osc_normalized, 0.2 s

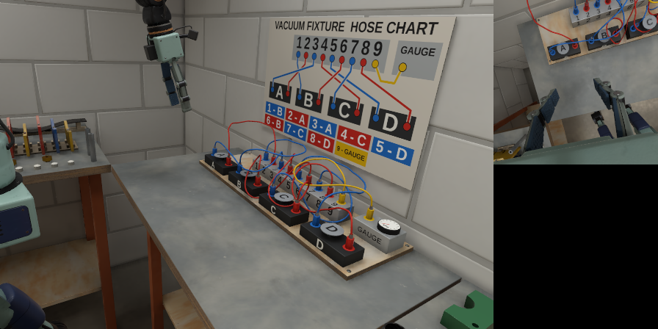R 527 114 1097, 25 -5 -97, -21 -98 0, 80. Base. Camera -4 -705 1287, 66 66 -36, 72 -69 6

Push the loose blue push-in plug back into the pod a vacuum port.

done
